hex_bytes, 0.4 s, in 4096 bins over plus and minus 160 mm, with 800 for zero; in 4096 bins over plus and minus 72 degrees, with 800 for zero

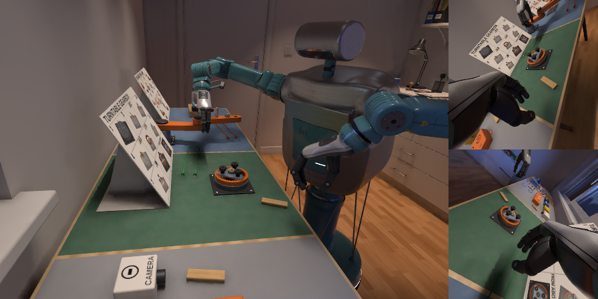R -59 308 953, 0 100 0, 9 0 -100, 28, tips 15 26 124, 23 69 126, 7 68 125. L 226 307 540, 0 100 0, 91 0 -42, 29, tips 15 -25 124, 24 -69 125, 6 -68 125. Base. Camera 440, 2 38 92, 100 -5 0

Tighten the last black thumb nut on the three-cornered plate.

done
